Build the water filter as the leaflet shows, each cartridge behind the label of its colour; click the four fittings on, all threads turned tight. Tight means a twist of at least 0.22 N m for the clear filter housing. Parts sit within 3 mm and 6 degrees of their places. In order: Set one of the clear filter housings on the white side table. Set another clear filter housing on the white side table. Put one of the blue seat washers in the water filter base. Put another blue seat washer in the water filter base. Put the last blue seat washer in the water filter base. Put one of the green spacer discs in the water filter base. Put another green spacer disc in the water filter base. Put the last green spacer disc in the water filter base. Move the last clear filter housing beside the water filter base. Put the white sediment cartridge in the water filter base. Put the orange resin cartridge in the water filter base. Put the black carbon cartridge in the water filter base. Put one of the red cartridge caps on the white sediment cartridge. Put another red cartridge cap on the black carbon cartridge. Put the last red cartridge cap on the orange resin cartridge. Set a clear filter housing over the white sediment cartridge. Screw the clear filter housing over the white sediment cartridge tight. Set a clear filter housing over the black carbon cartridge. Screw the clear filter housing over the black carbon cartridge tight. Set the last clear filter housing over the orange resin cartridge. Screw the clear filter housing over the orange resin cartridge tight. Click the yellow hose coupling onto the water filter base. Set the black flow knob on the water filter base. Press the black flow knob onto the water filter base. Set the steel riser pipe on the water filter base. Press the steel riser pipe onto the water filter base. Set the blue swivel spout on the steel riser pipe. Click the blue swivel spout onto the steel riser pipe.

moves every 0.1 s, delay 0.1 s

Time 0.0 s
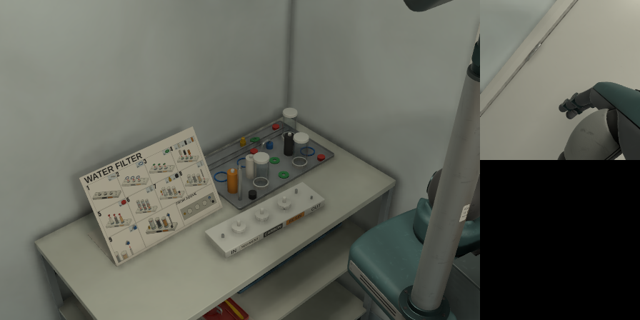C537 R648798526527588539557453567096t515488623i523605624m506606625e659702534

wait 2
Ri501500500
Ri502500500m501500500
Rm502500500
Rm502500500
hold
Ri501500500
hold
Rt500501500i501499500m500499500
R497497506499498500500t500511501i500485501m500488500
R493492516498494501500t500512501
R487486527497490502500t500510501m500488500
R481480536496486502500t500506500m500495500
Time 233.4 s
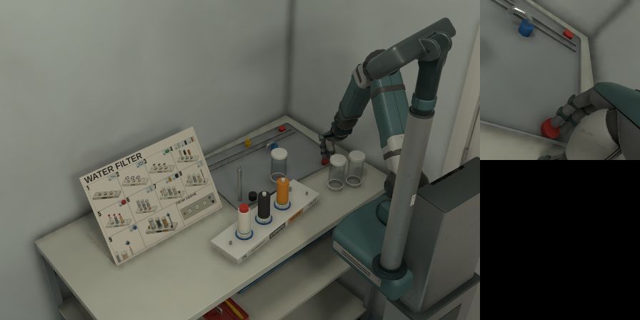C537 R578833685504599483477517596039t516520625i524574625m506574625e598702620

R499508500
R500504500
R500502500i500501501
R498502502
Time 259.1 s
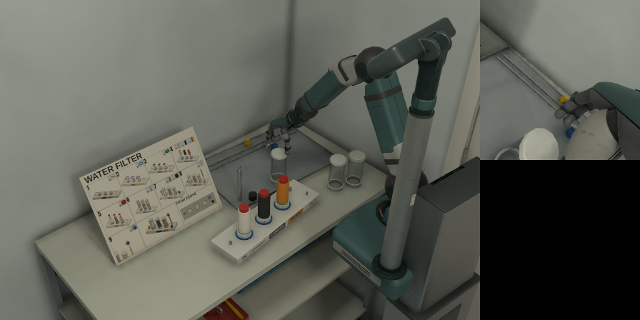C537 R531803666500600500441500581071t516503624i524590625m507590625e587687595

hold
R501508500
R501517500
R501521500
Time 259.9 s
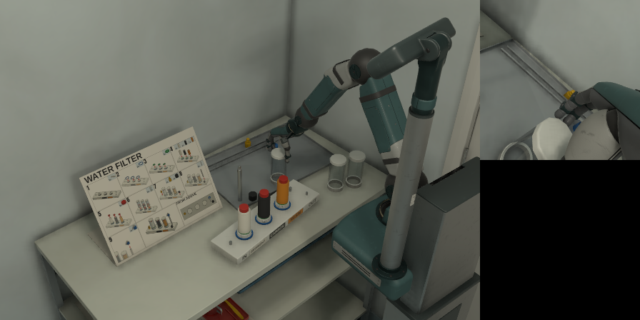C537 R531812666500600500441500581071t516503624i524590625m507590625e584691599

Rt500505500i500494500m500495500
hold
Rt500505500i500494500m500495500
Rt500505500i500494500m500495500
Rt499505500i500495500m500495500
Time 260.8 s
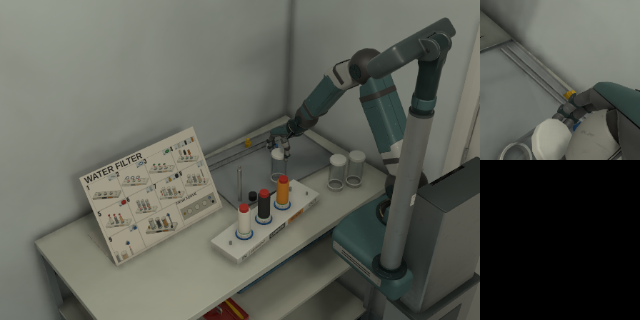C537 R531811666500600500441500581054t515511624i524580625m506580625e584691599

Rt501509500i499497500m500498500
Rt501518498i500492499m500495498
Rt501522497i500490499m500491497
Rt501520497i499490499
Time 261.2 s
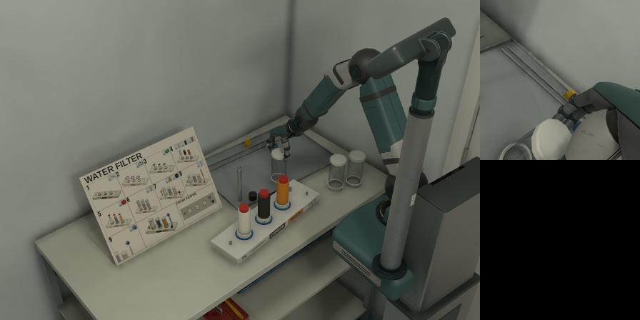C537 R531811666500600500441500581052t515512625i524579625m506579625e584691599

Rt501520497i499488499m500489498
hold
hold
R500489498
R499477496500499500500
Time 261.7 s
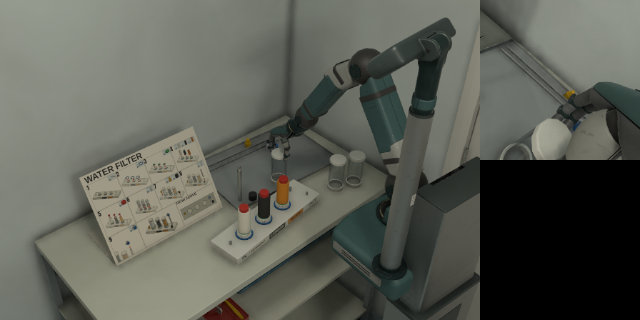C537 R531811666500600500441500581050t515513624i524579626m507579625e584691599

R496466488500497500500
R492461478500495500500
R488462469500494500500
R485467463500492500500
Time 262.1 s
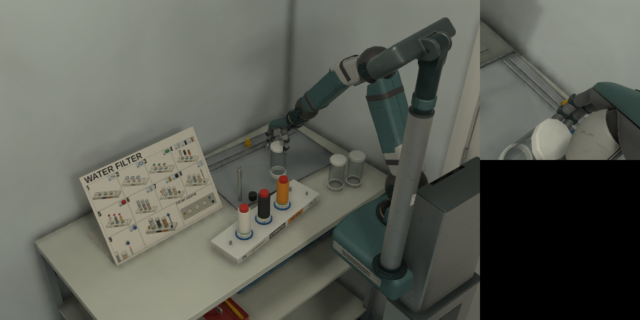C537 R529799661500600500438500579050t515513624i524578626m507579625e589685590

R484471459499491500500
R482473457499491500500
R482474456499490500500
R482474456500490500500
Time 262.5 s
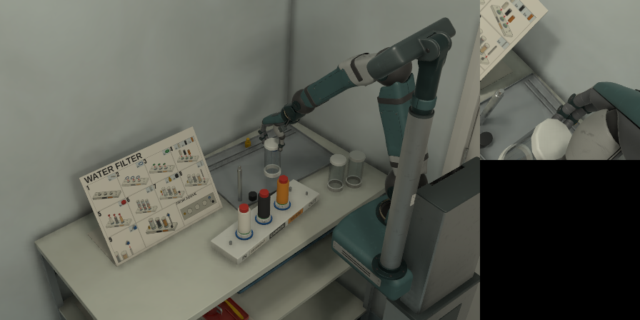C537 R523786644500600500429500571050t515513624i524578626m507579625e595679577

R482474455499490500500
R481475455499489500500
R481475455500489500500
R481474456500489500500
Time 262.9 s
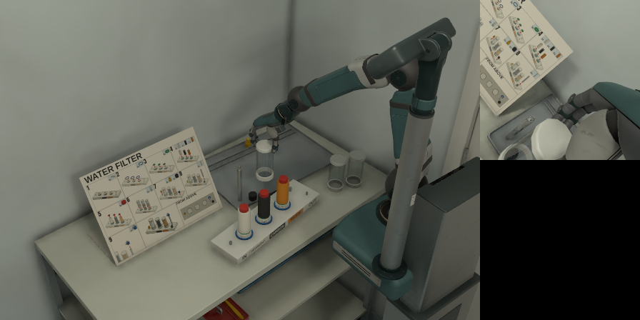C537 R516775626500600500419500559050t515513624i524578626m507579625e602676568

R481473455499489500500
R481474454499489500500
R481477453499488500500
R481483454500488501500
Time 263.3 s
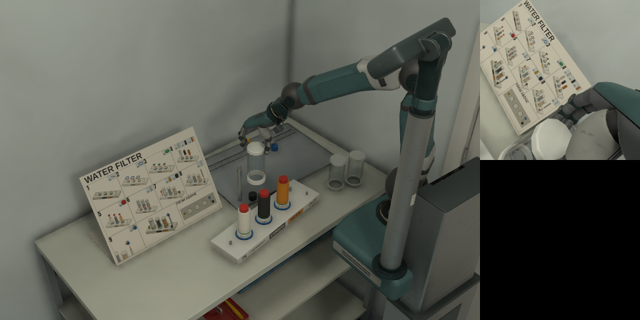C537 R509764608500600500411500545050t515513624i524578626m507579625e608675562

R483501459499490501500
R486520465499492500500
R490530478499495500500
R495528489t502521497
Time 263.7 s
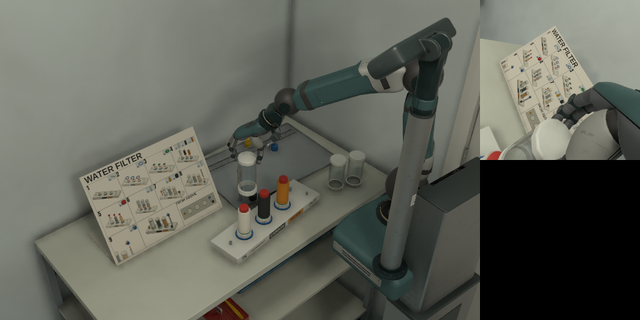C537 R502764592500600500405500531050t515513624i524578626m507579625e608675561

R499516496
hold
hold
hold
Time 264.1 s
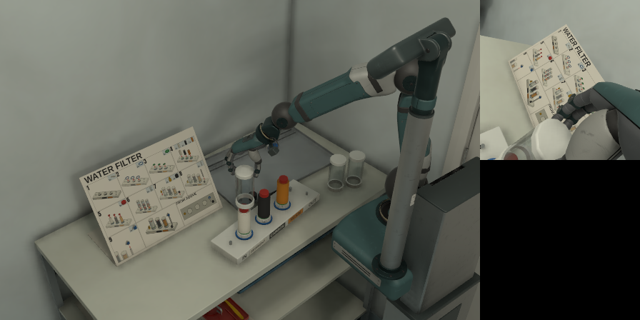C537 R501772590500600500404500530050t515513625i524578626m507579625e604676562

R499505500
R498512501499501500500
R498519501499502500500
R500523500
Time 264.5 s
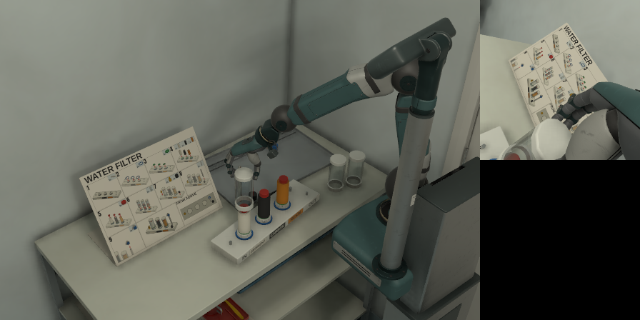C537 R501775590500600499405500530050t515513625i524578626m507579625e602676563

R501526500
R500529500
R500530500
R500530500
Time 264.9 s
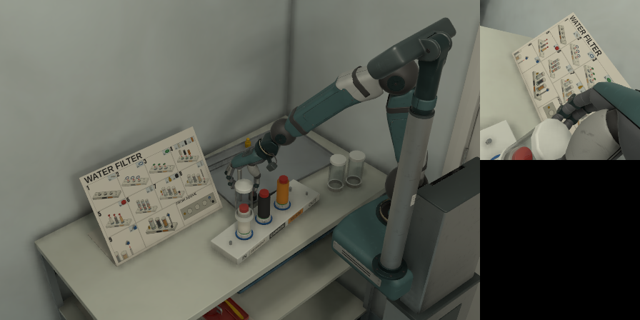C537 R501787590500600498405500531050t515513625i524578626m507579625e595677565

R501528500
R500525500
R500515500
hold
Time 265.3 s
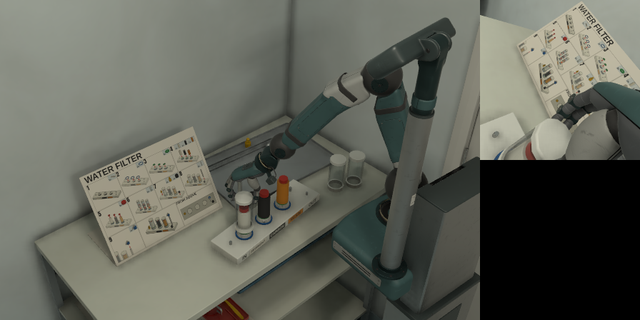C537 R501798590500600498405500531050t515513625i524578626m507579625e587680568

hold
hold
R500503500
R500506500500501501500
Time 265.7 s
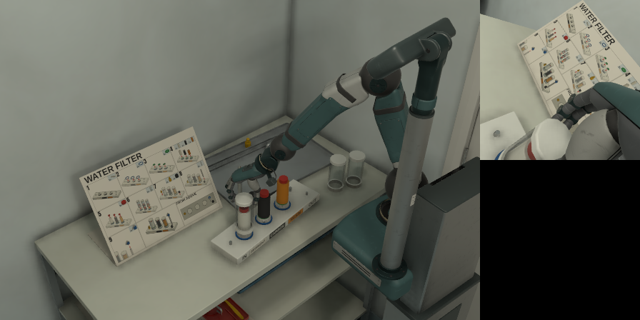C537 R501798590500600499405500531050t515513625i524578626m507579625e586680568

R500507500
R500506500500500500500
hold
R501501500
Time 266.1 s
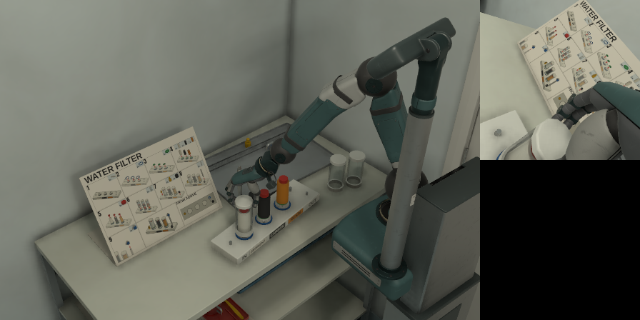C537 R500801590499600498405500532050t515513625i524578626m507579625e583681569

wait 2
Rt502516498i498491499m500493499
Rt501505500i499497500m500497500
Rt500499500i500501500m500501500
Rt500497500i501503500m500503500
Rt500495500i500505500m500505500
Rt500489500i500512500m500511500
Rt500492500i499510500
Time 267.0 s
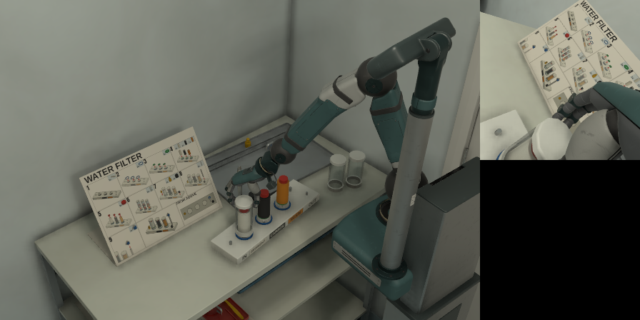C537 R501801590499600498405500531059t515509625i524583626m507583626e583681569

Rt500496500i500506500m500506500
Ri500500499
hold
Rm500499500
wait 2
R500492500t500488499i500512500m500513499
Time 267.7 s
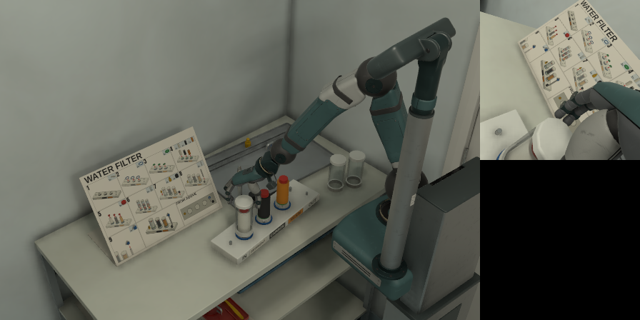C537 R501801590499600498405500531072t515503625i524590625m507590626e583681569

R499486500t500485498i500516499m500516499
R495487502499500498500m500514500
R491493503499499495500
R486499505499499493500
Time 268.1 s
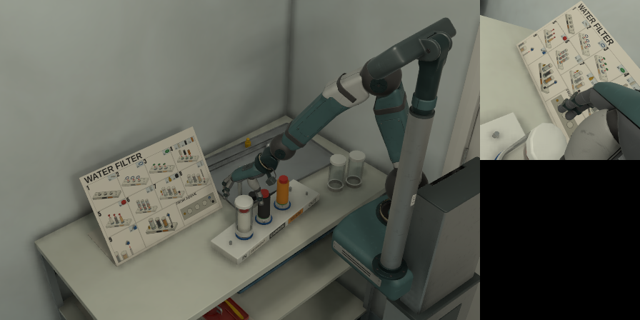C537 R500797590500600498405501532096t515490623i524605624m507605625e586680568

R485502505499499492500
R485504505498499492500
R487506504499499493500
R492508502499499496500
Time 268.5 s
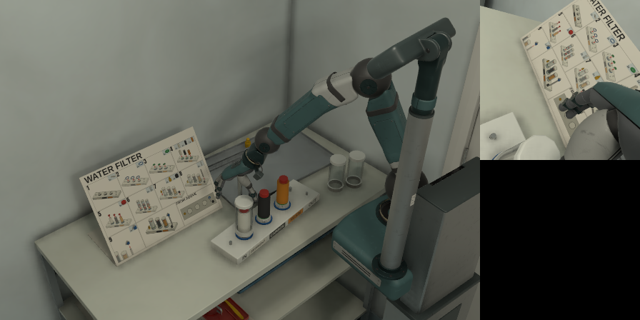C537 R494798592511599496405512530096t515488623i524606624m507606626e579683570

R497509499500499499500
R497506493500498500500
R494503487500497500500
R489503486500496501500t503501501
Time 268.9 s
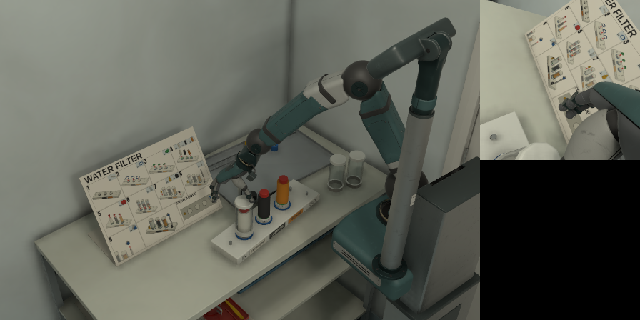C537 R492800591515599495405516528096t513487622i524606624m507606626e575685571

R485502489500497501500
R483502495t505504502
R483502501t505506502
R484501508500501501500t504507503
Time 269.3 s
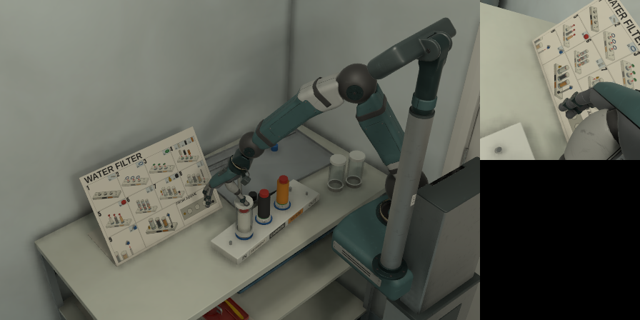C537 R486801587516599496404516524096t513483621i524606624m507606626e571687570

R487501514500502501500t503508503
R492502518500503501500t501509503
R498502520500504501500t499509503
R504502521500504501500t497509503
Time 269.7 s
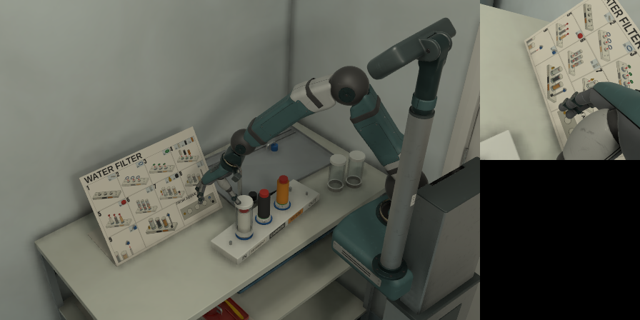C537 R481801592516599495405517526096t520484622i524606624m507606626e568689572

R509502519501504501500t495509502
R514503515501503501500t493508502
R518504510501502501500t492506501
R520504504501502501500t492505501
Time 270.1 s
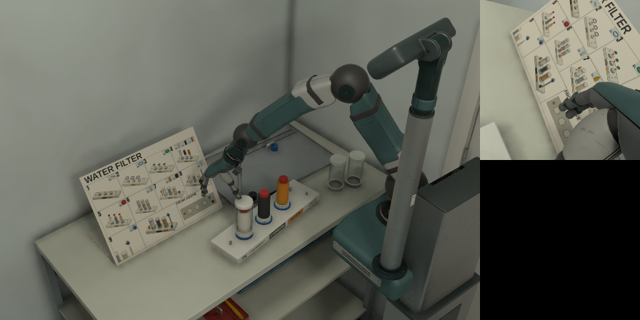C537 R484800599516599494407517532096t521490624i524606624m507606626e569689575

R519504498t492503500
R517504492501499501500t493502500
R514505486501497501500t493501499
R509505482501496501500t494499499
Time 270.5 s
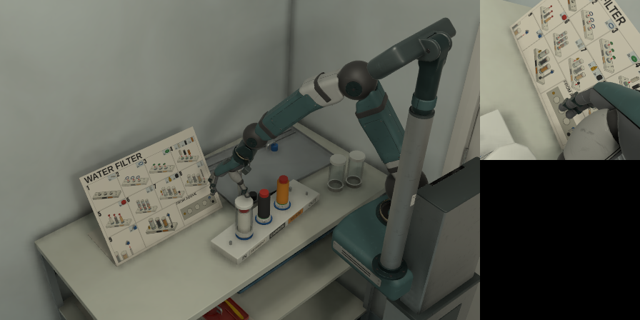C537 R491800599516599494407517534096t516492624i524606624m507606626e574686574

R505505479501495501500
R499505479500495501500t499497498
R493504480500495501500t503497499
R487503484500496502500t505499499
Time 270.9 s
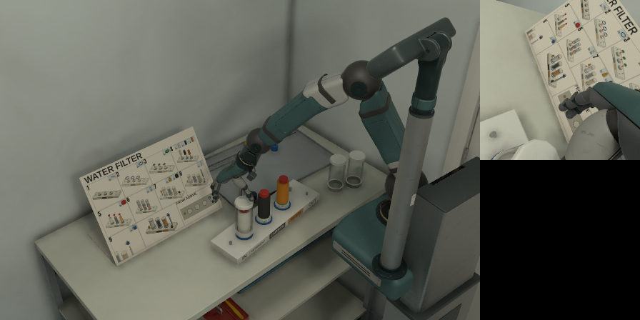C537 R493801592516599495405517528096t507491622i524606624m507606626e575685571

R484502488500497502500t506503501
R482502495t506506502
R482502501t506505502
R483501508500501501500
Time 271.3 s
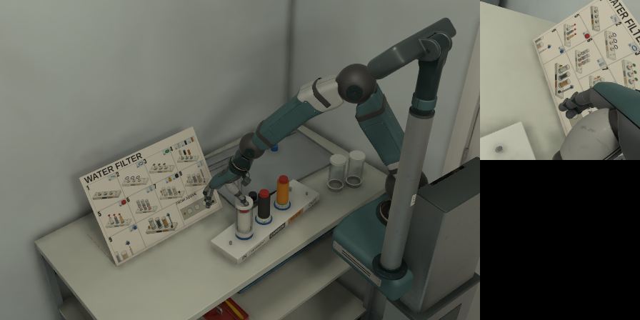C537 R487802587516599496404517523096t510486620i524606624m507606626e571687570

R487501514500502501500t507506502
R492501518500504501500t502506502
R497502520500504501500t499506501
R503502520500504501500t495506501
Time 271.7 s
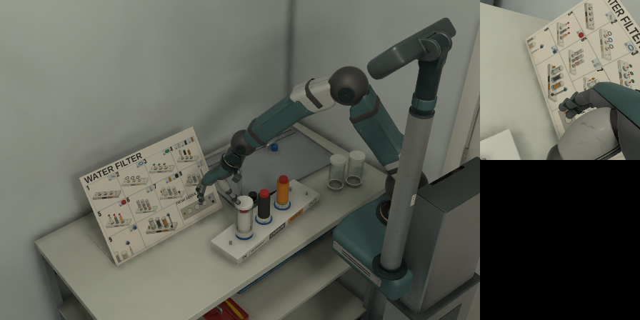C537 R481802592516599496405517526096t518486621i524606624m507606626e567689572

R509502519500504501500t494506501
R514502515500504501500
R518502511501503501500t496505501
R519502504t501503501
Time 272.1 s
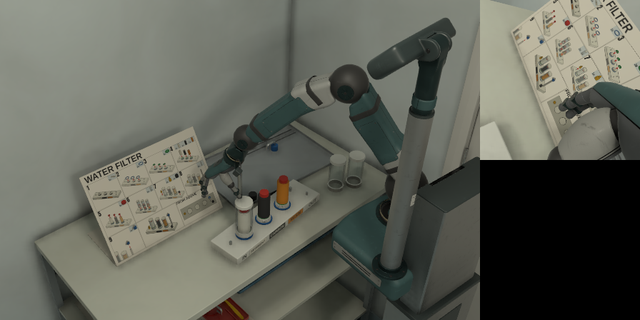C537 R484802599516599494407517532096t516489621i524606624m507606626e569689575

R519503498t497503501
R517503491500499501500
R514503486500498501500
R509504482500496501500t502501500
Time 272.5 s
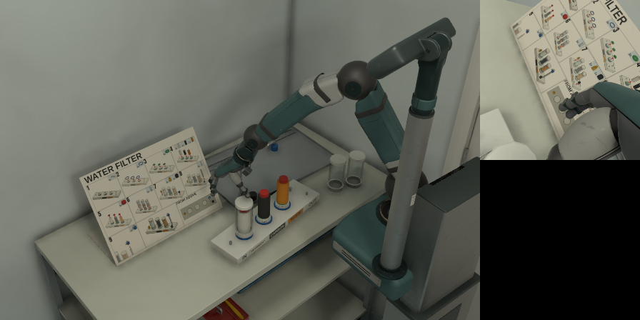C537 R491801599515599494407516533096t515491622i524606624m507606626e573686574

R504504479500495501500t500501500
R497504479500495501500
R492503480500495501500
R487503485500496501500t505502501
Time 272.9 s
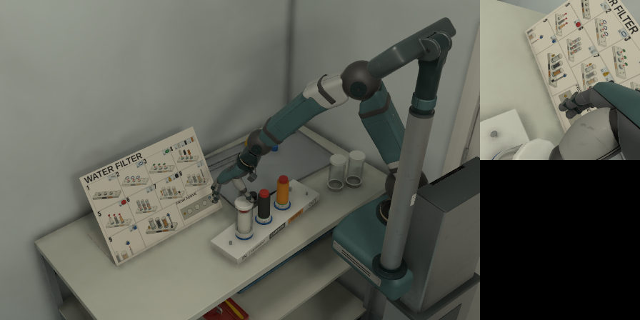C537 R493802591516599495405516528096t511490621i524606624m507606626e575685571

R483502489500497501500t503503501
R482502496t505504501
R482502502t500505501
R484502508500501501500t500505502
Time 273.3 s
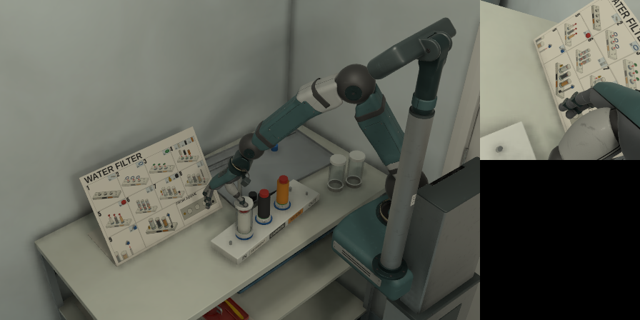C537 R486802587516599496404517523096t513488621i524606624m507606626e571687570

R487501513500503501500
R492502518500504502500t503505502
R497502520500504502500t498506501
R504502520501504501500
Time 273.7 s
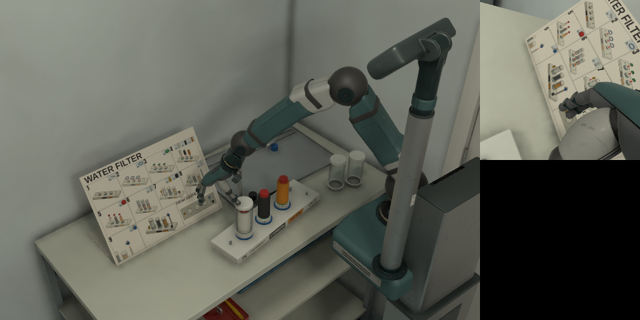C537 R481802592516599495405517527096t515486621i524606624m507606626e567690572

R509502518501504501500t500506501
R514502515501503501500
R517502510501502501500t496505501
R519503504500502501500
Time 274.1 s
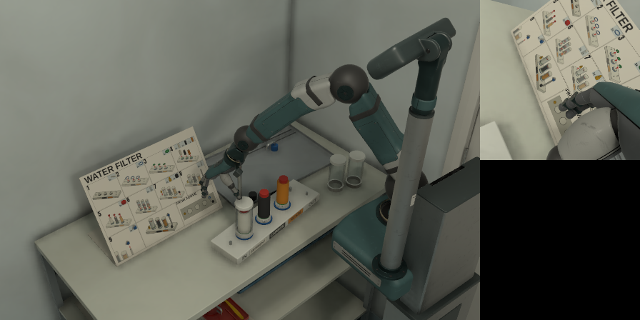C537 R484802599515599495407516532096t519490622i524606624m507606626e569689575

R519504498
R517503492501499500500t497502500
R514504486501497500500
R509504482501496501500t497501500
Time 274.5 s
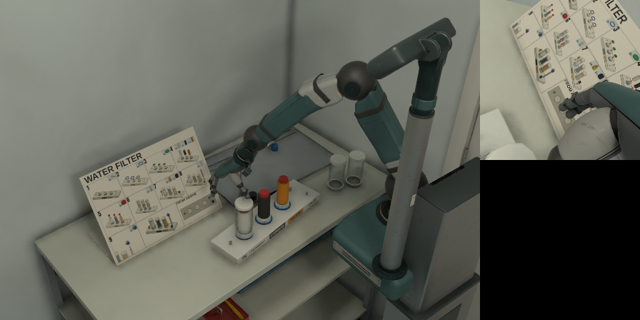C537 R491802599515599494407516534096t516492622i524606624m507606626e573686574

R504504479500496501500t499500500
R498503479500495501500t502500501
R492503480500495501500t500501501
R487503484500496501500t503501501
